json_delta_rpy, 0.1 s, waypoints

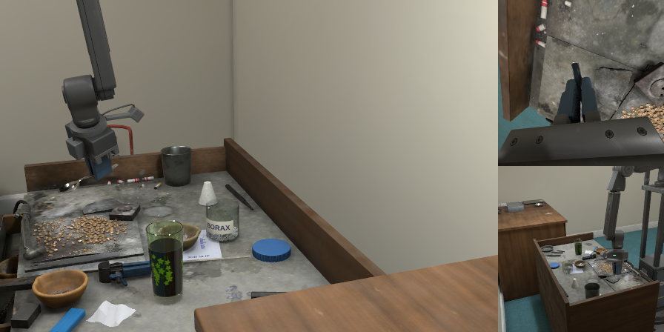R 366 128 526, 15 31 -94, 48 -85 -20, 7. Camera 312 -1017 892, 30 90 -31, 95 -31 0

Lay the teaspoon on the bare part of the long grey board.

{"arm": {"position": {"x": -8.4, "y": 13.1, "z": -8.1}, "rotation": {"roll": -1.5, "pitch": 3.4, "yaw": 1.0}, "grip": 0.00}}
